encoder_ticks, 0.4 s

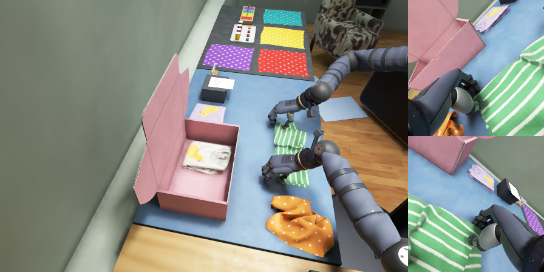R joints 48 43 -67 114 24 -83 73, 528 -170 818, 2 0 -100, 99 -15 2, 26, tips 15 26 125, 21 68 125, 4 67 125, -12 68 122, -28 70 109. L joints 61 37 -82 109 31 -72 68, 539 92 818, 1 0 -100, -99 15 -1, 26, tips 15 -26 125, 21 -67 126, 4 -68 125, -13 -68 121, -27 -70 109. Torso joints 657. Base. Camera 688 649 1588, 14 -66 -73, -98 -19 -1
2596,2541,1288,3348,2318,1106,2876,26,15,26,125,21,68,125,4,67,125,-12,68,122,-28,70,109,2747,2470,1119,3285,2401,1232,2818,26,15,-26,125,21,-67,126,4,-68,125,-13,-68,121,-27,-70,109,657,0,0,2048

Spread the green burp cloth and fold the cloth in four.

2592,2540,1287,3343,2314,1112,2876,26,15,26,125,21,67,125,4,67,125,-12,68,122,-28,71,109,2743,2468,1118,3280,2398,1237,2817,26,15,-26,124,21,-68,125,4,-68,125,-13,-68,121,-27,-70,109,657,0,0,2048
